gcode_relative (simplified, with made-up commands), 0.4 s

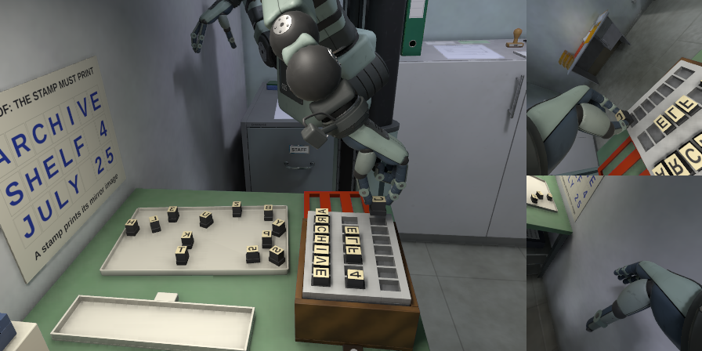R 282 -139 251, 0 0 -100, 100 0 0, 81, tips 13 -10 103, 18 89 104, 3 90 105, -11 90 102. L 231 518 128, 1 0 -100, 88 -48 0, 7, tips 13 -26 104, 13 -52 105, 6 -38 53, -9 -36 47. Base. Camera 547 906 425, -30 -83 -47, -93 37 -5

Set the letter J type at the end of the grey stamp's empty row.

T1 G91 G1 X0.4 Y0.2 Z-0.1
T2 G91 G1 X-2.7 Y1.0 Z-13.4 A-0.1 B-0.1 C-0.7 S0.0
